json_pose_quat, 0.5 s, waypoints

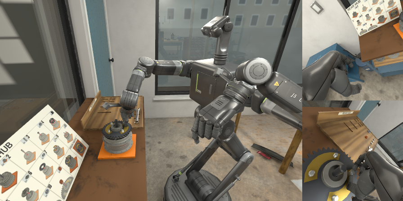R 515 -71 121, 0 0 -100, -10 -100 0, 4, tips 18 34 107, 18 61 108, 7 45 63, -10 42 57, -22 42 51. L 361 360 300, 0 -1 -100, -100 1 0, 33, tips 15 -14 124, 15 -80 125, 6 -43 74, -10 -40 66, -21 -39 60. Base. Camera 672 670 617, -35 -83 -43, -92 39 0
{"right": {"position": [0.515, -0.071, 0.121], "rotation": [0.000, -0.999, 0.049, 0.000], "gripper": 0.004, "thumb": [0.018, 0.034, 0.107], "index": [0.018, 0.061, 0.108], "middle": [0.007, 0.045, 0.063], "ring": [-0.010, 0.042, 0.057], "little": [-0.022, 0.042, 0.051]}, "left": {"position": [0.361, 0.360, 0.300], "rotation": [0.003, 0.705, -0.710, 0.003], "gripper": 0.033, "thumb": [0.015, -0.014, 0.124], "index": [0.015, -0.080, 0.125], "middle": [0.006, -0.043, 0.074], "ring": [-0.010, -0.040, 0.066], "little": [-0.021, -0.039, 0.060]}, "base": [0.000, 0.000, 0.000]}

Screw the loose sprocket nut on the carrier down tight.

{"right": {"position": [0.514, -0.071, 0.121], "rotation": [0.000, -0.997, 0.076, 0.001], "gripper": 0.000, "thumb": [0.018, 0.040, 0.104], "index": [0.019, 0.054, 0.105], "ring": [-0.010, 0.043, 0.056], "little": [-0.021, 0.041, 0.051]}, "left": {"position": [0.361, 0.360, 0.301], "rotation": [0.003, 0.705, -0.709, 0.003], "thumb": [0.014, -0.013, 0.124], "middle": [0.007, -0.043, 0.074]}}
